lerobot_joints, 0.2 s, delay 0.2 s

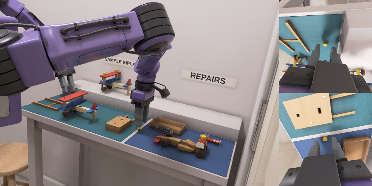R joints 112 28 50 86 -45 -75 -41, 558 -162 44, 0 0 -100, 95 30 0, 36. L joints 131 39 11 91 6 -55 93, 528 293 44, 2 -47 -88, 100 5 0, 30. Torso joints 694. Base. Camera -89 -726 409, 71 64 -29, 69 -72 10
{"right_j1.pos": 112.0, "right_j2.pos": 27.7, "right_j3.pos": 49.7, "right_j4.pos": 85.9, "right_j5.pos": -45.1, "right_j6.pos": -75.2, "right_j7.pos": -41.0, "right_grip.pos": 38, "left_j1.pos": 131.2, "left_j2.pos": 38.7, "left_j3.pos": 10.8, "left_j4.pos": 90.6, "left_j5.pos": 5.7, "left_j6.pos": -55.3, "left_j7.pos": 93.5, "left_grip.pos": 32, "t1.pos": 693.9, "forward.pos": 0.0, "left.pos": 0.0, "turn_left.pos": 0.0}

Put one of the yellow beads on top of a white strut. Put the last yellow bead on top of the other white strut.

{"right_j1.pos": 109.6, "right_j2.pos": 27.1, "right_j3.pos": 48.9, "right_j4.pos": 85.3, "right_j5.pos": -47.3, "right_j6.pos": -72.3, "right_j7.pos": -42.2, "right_grip.pos": 38, "left_j1.pos": 127.9, "left_j2.pos": 37.9, "left_j3.pos": 12.0, "left_j4.pos": 90.5, "left_j5.pos": 5.4, "left_j6.pos": -52.2, "left_j7.pos": 91.9, "left_grip.pos": 32, "t1.pos": 693.9, "forward.pos": -0.1, "left.pos": 0.0, "turn_left.pos": 0.0}
